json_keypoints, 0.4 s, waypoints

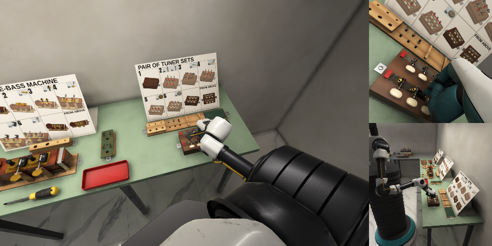R 356 -391 70, 0 0 -100, 92 -39 0, 0, tips 21 44 80, 17 52 126, 6 44 74, -10 40 66, -23 38 60. Base. Head -38 52. Camera 49 -51 747, 49 -38 -78, -62 -79 0
{"arm": {"points": [356.3, -390.8, 190.3, 347.3, -387.4, 70.3, 365.7, -395.2, 70.3], "thumb": [21.5, 43.9, 80.4], "index": [16.6, 52.0, 125.8], "middle": [6.1, 43.5, 74.5], "ring": [-9.6, 40.1, 66.3], "little": [-22.6, 38.5, 59.9]}, "base": [0.0, 0.0, 0.000], "head": [-0.666, 0.899]}

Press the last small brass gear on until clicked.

{"arm": {"points": [350.4, -403.7, 176.5, 341.4, -400.1, 56.4, 359.8, -407.9, 56.5], "thumb": [21.4, 44.0, 80.5], "index": [17.3, 47.9, 125.0], "middle": [6.0, 43.2, 75.1], "ring": [-9.6, 40.1, 66.2], "little": [-22.5, 38.5, 60.6]}, "base": [0.0, -0.2, 0.000]}
